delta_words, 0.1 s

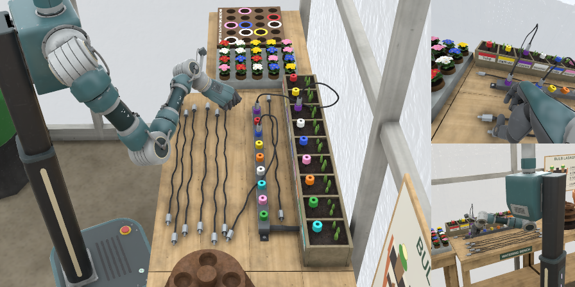R 2 1140 1477, 11 92 37, 95 1 -31, 14, tips 17 27 106, 17 67 107, 6 44 74, -10 40 66, -21 39 60. Base. Camera 1192, -2 67 74, 100 3 0

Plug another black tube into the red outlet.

R down 21 away 16 tipaway 0 open 1t500499500i500500500m500500500r500500500l500500499 B500500500
